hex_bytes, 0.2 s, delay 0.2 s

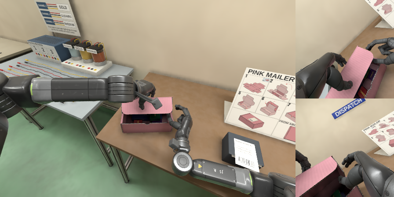R 118 445 391, -41 12 90, 81 -40 43, 37, tips 15 21 124, 24 73 125, 6 72 125, -10 41 62, -22 39 56. L -5 382 397, 3 97 24, -47 23 -85, 57, tips 15 -10 125, 24 -83 126, 6 -83 126, -10 -40 66, -22 -39 60. Base. Head 0 42. Camera 574, 0 68 73, 100 0 0

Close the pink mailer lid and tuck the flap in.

8067FE74C8007D57E69007FE80C80180080080080080080080080180D80B7FE81281685483D8EB8288906F4800800800800800800800800800800800800800800800800800800800800
